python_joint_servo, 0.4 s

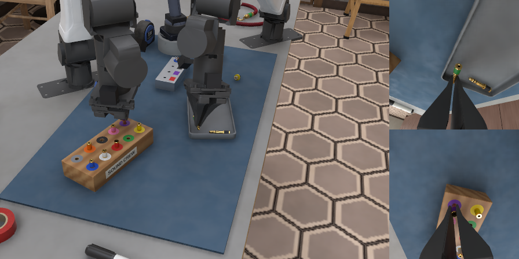R joints -3 7 111 62 90 34, 322 -288 59, 0 0 -100, 59 80 1, 8. L joints 54 55 44 59 98 36, 375 -144 31, 32 -22 -92, 31 94 -11, 5. Camera 1022 -548 583, -68 42 -60, 50 87 4
right.servo_j([-0.049, 0.117, 1.929, 1.091, 1.567, 0.586])
right.gripper.move(0.008)
left.servo_j([0.949, 0.957, 0.771, 1.038, 1.706, 0.630])
left.gripper.move(0.005)

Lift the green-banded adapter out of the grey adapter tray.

right.servo_j([-0.047, 0.130, 1.952, 1.059, 1.569, 0.587])
right.gripper.move(0.023)
left.servo_j([0.828, 0.891, 0.851, 1.018, 1.316, 1.094])
left.gripper.move(0.000)
